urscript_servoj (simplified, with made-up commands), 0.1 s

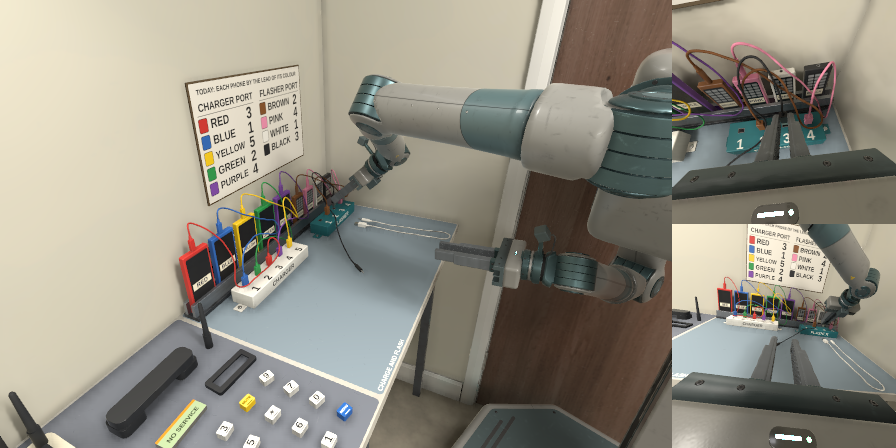R joints -4 5 -78 123 -73 -67 -124, 371 132 113, 96 28 -10, 28 -96 1, 26. L joints 92 1 -125 72 -128 65 113, 824 33 78, 68 24 -69, 34 -94 0, 14. Torso joints 724. Base. Camera 7 815 569, 64 -61 -46, -69 -72 -1
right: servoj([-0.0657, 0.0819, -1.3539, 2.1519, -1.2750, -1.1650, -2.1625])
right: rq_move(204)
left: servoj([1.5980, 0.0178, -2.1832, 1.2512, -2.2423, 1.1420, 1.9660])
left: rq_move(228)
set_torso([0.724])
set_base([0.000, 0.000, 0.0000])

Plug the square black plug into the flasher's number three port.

left: rq_move(255)
set_base([0.000, 0.000, -0.0003])
